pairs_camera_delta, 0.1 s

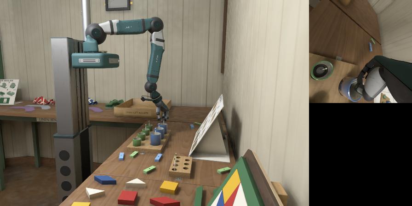R 52 120 1472, 0 99 -17, 74 11 66, 0, tips 18 39 106, 20 50 107, 7 44 68. Base. Camera 456, 0 -99 -17

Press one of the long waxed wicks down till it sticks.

position x=+0 y=+0 z=-6 rotation rx=+0.0 ry=+1.0 rz=+0.2 grip=+1 thumb thumb_x=+0 thumb_y=+2 thumb_z=-1 index index_x=+0 index_y=-1 index_z=-1 middle middle_x=+0 middle_y=+0 middle_z=-3 | base forward=+0 left=+0 turn_left=+0.0
